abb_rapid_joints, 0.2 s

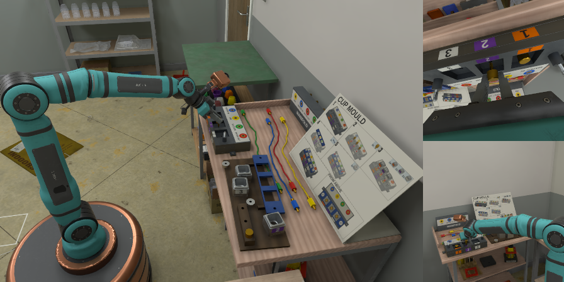R joints -40 -4 113 -28 35 42, 620 385 938, 65 18 -74, -27 96 0, 22. Camera 706 -725 1671, -8 79 -61, 99 10 0
MoveAbsJ [-39.7,-4.2,112.6,-28.3,35.1,42.1], vmax, fine, tool0;
g_MoveTo 21.9;

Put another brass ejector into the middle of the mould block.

MoveAbsJ [-39.7,-4.1,112.7,-28.4,35.0,42.1], vmax, fine, tool0;
g_MoveTo 0.0;
